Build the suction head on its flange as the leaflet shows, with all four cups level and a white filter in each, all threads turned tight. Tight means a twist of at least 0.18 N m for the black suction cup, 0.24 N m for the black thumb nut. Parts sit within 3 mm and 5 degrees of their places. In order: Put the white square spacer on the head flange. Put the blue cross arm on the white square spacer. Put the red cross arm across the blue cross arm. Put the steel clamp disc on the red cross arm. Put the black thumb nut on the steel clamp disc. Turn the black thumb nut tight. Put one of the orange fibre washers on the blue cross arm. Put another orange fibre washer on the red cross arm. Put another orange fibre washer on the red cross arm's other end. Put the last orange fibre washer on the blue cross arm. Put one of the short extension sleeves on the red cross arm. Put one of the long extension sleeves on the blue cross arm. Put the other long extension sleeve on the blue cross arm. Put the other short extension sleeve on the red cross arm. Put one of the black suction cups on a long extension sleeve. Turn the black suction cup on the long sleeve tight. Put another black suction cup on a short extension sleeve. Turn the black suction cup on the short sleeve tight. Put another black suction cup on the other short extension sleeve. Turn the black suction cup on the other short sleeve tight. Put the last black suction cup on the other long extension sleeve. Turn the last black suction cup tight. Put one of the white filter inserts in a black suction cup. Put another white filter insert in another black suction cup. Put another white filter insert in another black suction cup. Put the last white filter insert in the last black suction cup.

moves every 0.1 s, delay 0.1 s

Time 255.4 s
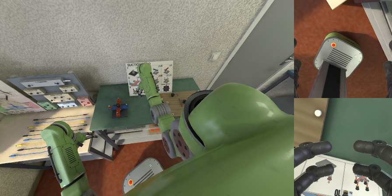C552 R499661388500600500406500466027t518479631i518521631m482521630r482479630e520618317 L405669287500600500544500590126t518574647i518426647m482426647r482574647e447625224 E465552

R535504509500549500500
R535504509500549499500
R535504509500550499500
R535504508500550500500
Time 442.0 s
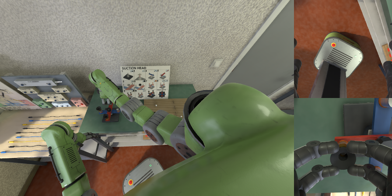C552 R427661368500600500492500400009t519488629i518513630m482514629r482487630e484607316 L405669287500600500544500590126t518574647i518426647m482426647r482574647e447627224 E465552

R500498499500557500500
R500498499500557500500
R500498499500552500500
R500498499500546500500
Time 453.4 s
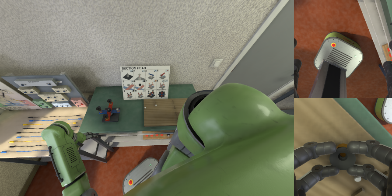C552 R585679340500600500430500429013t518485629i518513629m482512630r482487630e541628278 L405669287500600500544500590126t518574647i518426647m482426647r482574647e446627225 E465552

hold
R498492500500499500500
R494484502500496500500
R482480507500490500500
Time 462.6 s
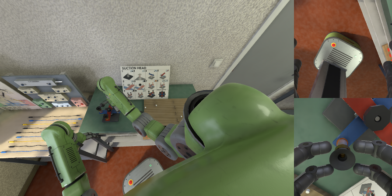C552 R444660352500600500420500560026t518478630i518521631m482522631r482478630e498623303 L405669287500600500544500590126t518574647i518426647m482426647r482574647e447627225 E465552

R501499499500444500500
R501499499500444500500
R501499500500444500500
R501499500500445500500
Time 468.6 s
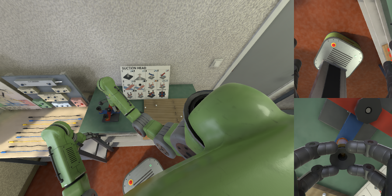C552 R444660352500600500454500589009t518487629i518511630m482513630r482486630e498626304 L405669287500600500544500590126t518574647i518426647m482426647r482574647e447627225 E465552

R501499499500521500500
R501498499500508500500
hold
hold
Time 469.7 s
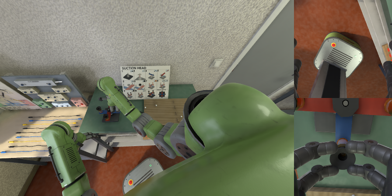C552 R444660352500600500487500599008t518487629i518511630m482513630r482486630e498626303 L405669287500600500544500590126t518574647i518426647m482426647r482574647e447627225 E465552

hold
R501498498500499500500t500504498i500492496m500492496r500508496
R501498498500498500500t500499500i500499498m500498498r500502498
R501498498500497500500t500494502i500507500m500505500r500495500
R501498498500497500500t500492502i500509500m500507500r500493500
R501498499500495500500t500492501i500509500m500507500r500493500
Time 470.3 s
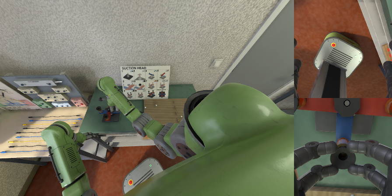C552 R444660351500600500485500599013t518485630i518514631m482515631r482485630e498625303 L405669287500600500544500590126t518574647i518426647m482426647r482574647e447627225 E465552

R501499499501490500500t500496500m500506500
R501500500501473500500t500500499i500502500m500502500r500498500
R501500500500456500500
R501499499500446500500i500499500m500499500r500501500
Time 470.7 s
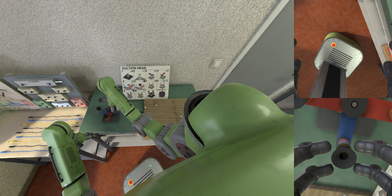C552 R444660352500600501466500594028t518478631i518522631m482522631r482478630e498625303 L405669287500600500544500590126t518574647i518426647m482426647r482574647e447627225 E465552

R501499499500444500500
R501499499500444500500
R501499499500445500500
R501500499500445500500
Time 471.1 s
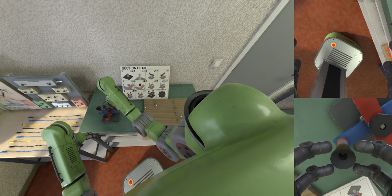C552 R444660352500600500410500543026t518479630i518521631m482521631r482479630e499622303 L405669287500600500544500590126t518574647i518426647m482426647r482574647e447627225 E465552

R501499500500445500500
R501499500500444500500
R501499499500444500500
R501500499500445500500
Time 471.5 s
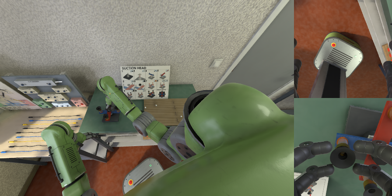C552 R444660352500600500406500465026t518479630i518521631m482521631r482479630e500619302 L405669287500600500544500590126t518574647i518426647m482426647r482574647e447627225 E465552

R501499499500445500500
R501499499501445500500
R501499499501444500500
R501499499500444500500
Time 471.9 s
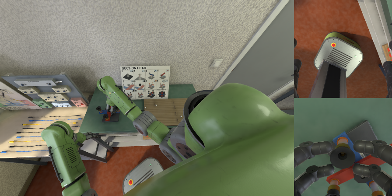C552 R444660352500600500459500409026t518479630i518521631m482521631r482479630e500616302 L405669287500600500544500590126t518574647i518426647m482426647r482574647e447627225 E465552

R501499499500445500500
R501500499500445500500
R501499500500444500500
R501499500500444500500
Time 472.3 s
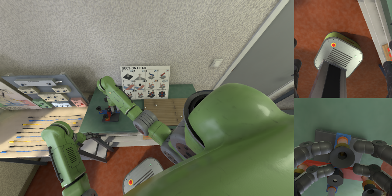C552 R444660351500600500537500407026t518479630i518521631m482521631r482479630e501613301 L405669287500600500544500590126t518574647i518426647m482426647r482574647e447627225 E465552

R501499499500445500500
R501500499501445500500
R501499499501445501500
R501499499500444501500
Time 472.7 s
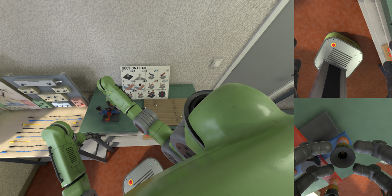C552 R444660352500600500592500462026t518479630i518521631m482521631r482479630e501609301 L405669287500600500544500590126t518574647i518426647m482426647r482574647e447627225 E465552

R501499499500444500500
R501500500500445500500
R501499499500445500500
R501499499500444500500
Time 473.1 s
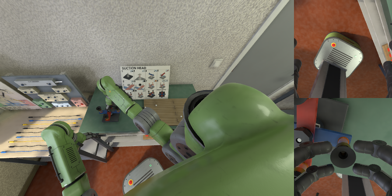C552 R444660352500600500592500540026t518479630i518521631m482521631r482479630e502605300 L405669287500600500544500590126t518574647i518426647m482426647r482574647e447627225 E465552

R501499499501448500500
R501499499500467500500
R501499499500487500500
hold
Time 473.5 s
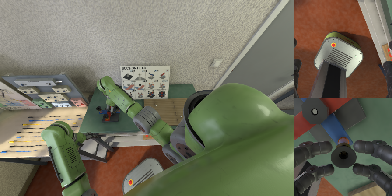C552 R445660351500600500546500589026t518479630i518521631m482521631r482479630e502602300 L405669287500600500544500590126t518574647i518426647m482426647r482574647e447627225 E465552

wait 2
R501500500500500500500
Rt500504500i500495500m500495500r500505500
R501500499500502500500
R501500499500503500500t500504500i500495500m500495500r500505500
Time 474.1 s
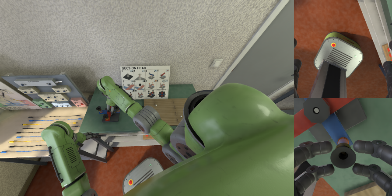C552 R444660352500600500545500590024t518480630i518520631m482520631r482480630e502602300 L405669287500600500544500590126t518574647i518426647m482426647r482574647e447627225 E465552

R501500499500503500500t500503500i500495500m500495500r500505500
R501499499500503500500i500500499m500495500r500505500
R501499499500503500500t500498500i500501500m500498500r500499500
R501500499500514500500t500500499i500496498m500497498r500503498
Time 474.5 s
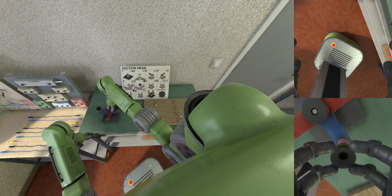C552 R445660352500600500548500588016t518484631i518516631m482515631r482485631e502602300 L405669287500600500544500590126t518574647i518426647m482426647r482574647e447627225 E465552

R500500499500535500500t500503498i500491496m500494496r500506496
R500499499500551500500
R500499499500557501500m500494497
R500498499501558500500t500503498i500493497r500506497
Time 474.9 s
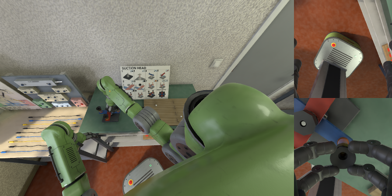C552 R444660351500600500580500559014t518485630i518514630m482513630r482487629e502605300 L405669287500600500544500590126t518574647i518426647m482426647r482574647e447627225 E465552

R500498499500559500500m500493496r500507497e498506501
R500499500500558500500t500504498i500492497m500493496
R501498500500558500500i500492496
R501498500500558500500
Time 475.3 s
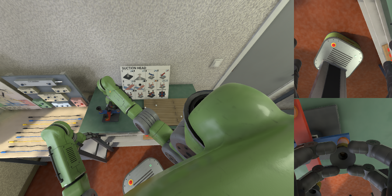C552 R444660352500600500598500481013t518485629i518514630m482513630r482487629e502608301 L405669287500600500544500590126t518574647i518426647m482426647r482574647e447627225 E465552

R500499500500558500500r500507496
R501499500500558500500
R501498499500558500500
R501499499500558500500
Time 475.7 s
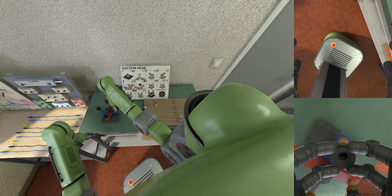C552 R444660352500600500552500414012t518485630i518513630m482513630r482487629e501613301 L405669287500600500544500590126t518574647i518426647m482426647r482574647e447627225 E465552

R501499500500558500500
R501498499500558500500
R501498499500558500500
R501499499500558500500
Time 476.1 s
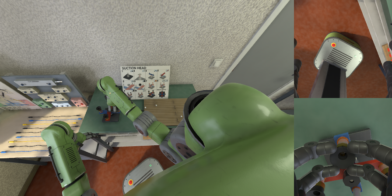C552 R444660352500600500472500404012t518485630i518513630m482513630r482487629e500617301 L405669287500600500544500590126t518574647i518426647m482426647r482574647e447627225 E465552

R502499499500557500500
R501498499500557500500
R501498499500558501500
R501498499500558501500e498504502
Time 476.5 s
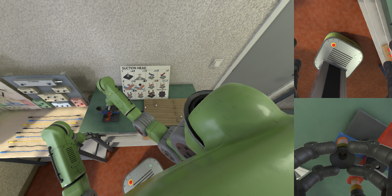C552 R444660352500600500410501456012t518485630i518513630m482513629r482487629e500620302 L405669287500600500544500590126t518574647i518426647m482426647r482574647e447627225 E465552

R501499499500558500500e499500501
R501499498500558500500e499498501
R501498498500558501500e500499501
R501499498500558501500
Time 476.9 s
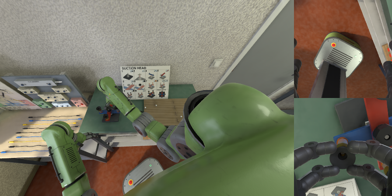C552 R444661352500600500407500537012t518485630i518513630m482513629r482487629e499622302 L405669287500600500544500590126t518574647i518426647m482426647r482574647e447627225 E465552

R501499498500557500500m500494497
R501498498500552500500
R500498499500543500500
R500499499500529500500
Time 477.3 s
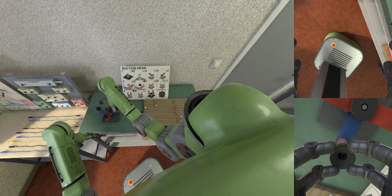C552 R445661352500600500462500592012t518485630i518513630m482513630r482487629e499624303 L405670287500600500544500590126t518574647i518426647m482426647r482574647e447627225 E465552

R500498499500514500500r500507497
Re501493498
Rt500503498i500494497m500494498e502493498
Ri500493496m500494497
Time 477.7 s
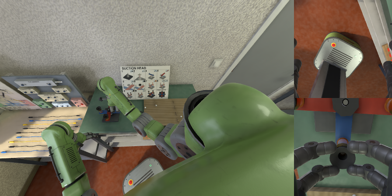C552 R444661352500600500488500599012t518485630i518513630m482513630r482487629e498624303 L405669287500600500544500590126t518574647i518426647m482426647r482574647e447627225 E465552

hold
Ri500494497
R500499499501499500500t500502499i500497499m500497499r500503499
R500498499501498500500t500501500i500499500m500500501r500501500
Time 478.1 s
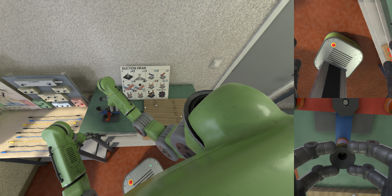C552 R444661352500600500488500599012t518485630i518513630m482513630r482487629e499623303 L405669287500600500544500590126t518574647i518426647m482426647r482574647e447627225 E465552

R500498498500497500500t500499500i500501500m500501500r500499500
R500499499500496500500t500498500i500501500m500502500r500499500
R500500499500495500500t500497499i500502499m500502499r500498499
R500499499500493500500t500497499i500502499m500503499r500497499
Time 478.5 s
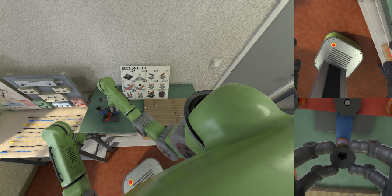C552 R444661352500600500484500599016t518483630i518515630m482515631r482485630e499623303 L405670287500600500544500590126t518574647i518426647m482426647r482574647e447627225 E465552

R501499499500482500500t500496500i500506500m500507500r500494500
R501499499500463500500m500507500r500494501
R501500499500450500500t500499501i500503501m500504501
R501500499500445500500t500500501r500499501
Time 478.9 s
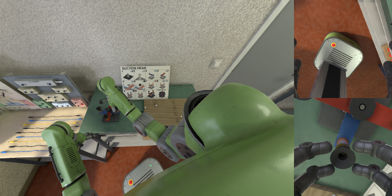C552 R444661352500600500449500586025t518479630i518521630m482521630r482479630e499622303 L405670287500600500544500590126t518574647i518426647m482426647r482574647e447627225 E465552

R501499499500445500500
R501499499500444500500
R501499500500444500500
R501500499500445500500
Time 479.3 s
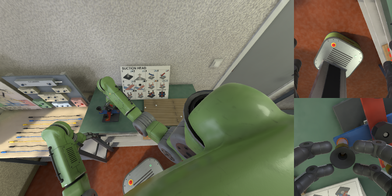C552 R444661352500600500403500524026t518479631i518521631m482522631r482479631e500619302 L405670287500600500544500590126t518574647i518426647m482426647r482574647e447627225 E465552

R501499500500445500500
R501499499500445500500
R501499499500444500500
R501499499500444500500
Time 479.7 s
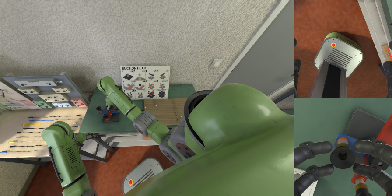C552 R444661352500600500415500448026t518479631i518521631m482522631r482479631e500616302 L405670287500600500544500590126t518574647i518426647m482426647r482574647e447627225 E465552

R501499500500444500500
R501500499500445500500
R501499499500445500500
R501499499501445501500
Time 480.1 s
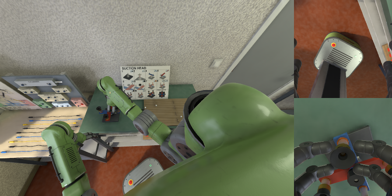C552 R444661352500600500478500402026t518479631i518521631m482522631r482479631e501613301 L405670287500600500544500590126t518574647i518426647m482426647r482574647e447627225 E465552

R501499499500444501500
R501500499500444500500
R500499500500444500500
R501499500501445500500
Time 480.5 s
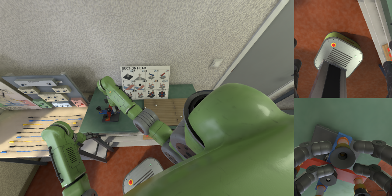C552 R444661352500600500555500416026t518479631i518521631m482522631r482479631e501610301 L405669287500600500544500590126t518574647i518426647m482426647r482574647e447627225 E465552

R501499499501445500500
R501499499500445500500
R501499499500444500500
R501499499500444500500
